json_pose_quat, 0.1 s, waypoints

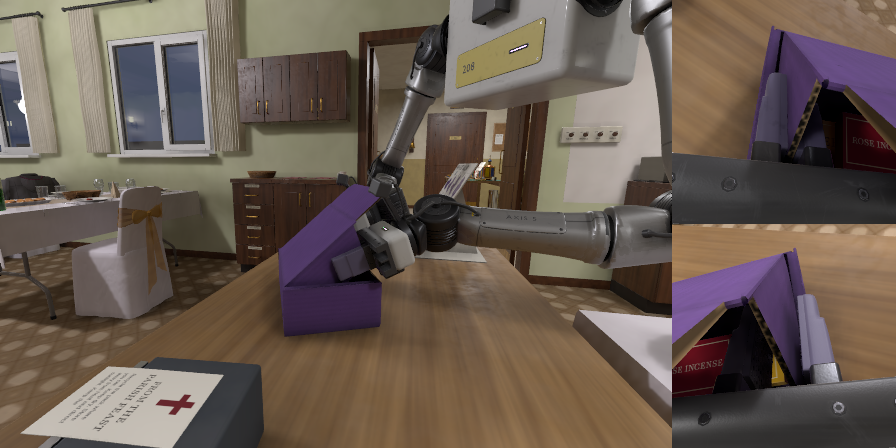R 404 -135 104, 92 -17 -36, -20 -98 -5, 22. L 438 75 104, 93 -12 -36, -11 -99 5, 2. Base. Camera 614 524 262, -34 -92 -18, -94 35 0
{"right": {"position": [0.404, -0.135, 0.104], "rotation": [0.036, 0.818, -0.099, 0.565], "gripper": 0.022}, "left": {"position": [0.438, 0.075, 0.104], "rotation": [0.051, 0.823, -0.033, 0.564], "gripper": 0.002}, "base": [0.000, 0.000, 0.000]}

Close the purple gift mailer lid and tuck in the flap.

{"right": {"position": [0.389, -0.133, 0.110], "rotation": [0.034, 0.821, -0.101, 0.561]}, "left": {"position": [0.439, 0.075, 0.104], "rotation": [0.053, 0.826, -0.032, 0.561], "gripper": 0.000}, "base": [0.000, 0.000, 0.001]}
